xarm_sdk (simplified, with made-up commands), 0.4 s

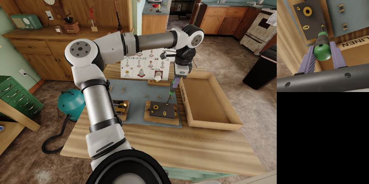R 607 -286 249, 1 0 -100, 92 -39 1, 31. Base. Camera 248 -17 613, 67 -14 -73, -21 -98 0
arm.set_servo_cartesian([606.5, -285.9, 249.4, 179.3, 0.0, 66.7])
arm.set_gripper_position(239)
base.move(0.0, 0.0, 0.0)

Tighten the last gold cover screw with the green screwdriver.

arm.set_servo_cartesian([605.7, -284.1, 246.4, 179.4, -0.3, 48.9])
arm.set_gripper_position(169)
base.move(0.1, 0.0, 0.0)
